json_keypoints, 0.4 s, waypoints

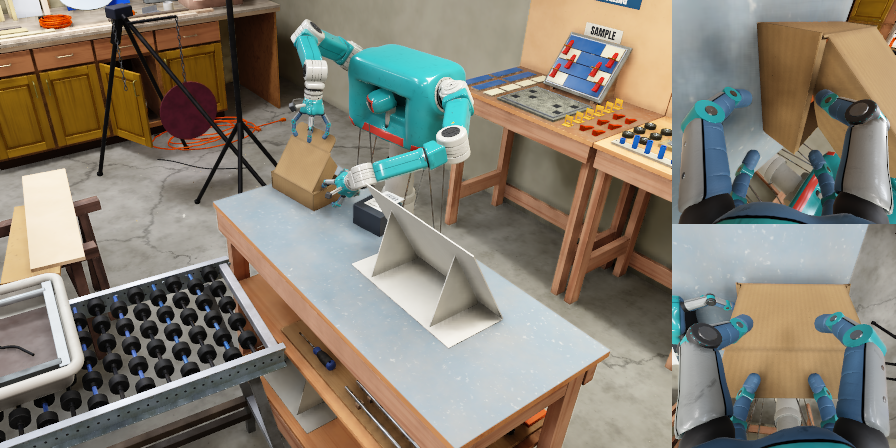R 505 41 230, 13 1 -99, -67 -74 -9, 82, tips 0 -47 123, 47 0 123, 0 48 124, -47 0 123. L 492 166 66, -17 -77 -62, 76 -50 41, 83, tips 0 48 124, 49 0 123, 0 -48 123, -49 0 123. Base. Camera 1669 1507 1067, -55 -63 -54, -75 66 0
{"right": {"points": [488.9, 40.2, 348.5, 538.7, 78.7, 234.3, 470.4, 3.2, 224.8], "thumb": [0.0, -47.4, 122.9], "index": [47.1, 0.0, 123.1], "middle": [0.0, 48.2, 123.7], "ring": [-47.1, 0.0, 123.0]}, "left": {"points": [513.1, 258.5, 139.4, 531.6, 140.3, 86.9, 453.2, 192.3, 44.1], "thumb": [0.0, 48.3, 123.6], "index": [48.7, 0.0, 123.4], "middle": [0.0, -48.4, 123.0], "ring": [-48.8, 0.0, 123.3]}, "base": [0.0, 0.0, 0.000]}

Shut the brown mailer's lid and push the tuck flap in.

{"right": {"points": [488.8, 39.9, 348.3, 538.7, 78.5, 234.2, 470.4, 3.0, 224.5], "thumb": [0.0, -47.6, 122.9], "index": [47.4, 0.0, 123.1], "middle": [0.0, 48.5, 123.1], "ring": [-47.9, 0.0, 122.8]}, "left": {"points": [509.5, 256.2, 139.0, 530.8, 138.5, 85.9, 450.7, 190.1, 42.5], "thumb": [0.0, 49.4, 122.6], "index": [48.5, 0.0, 123.4], "middle": [0.0, -48.7, 123.0], "ring": [-49.3, 0.0, 123.2]}}
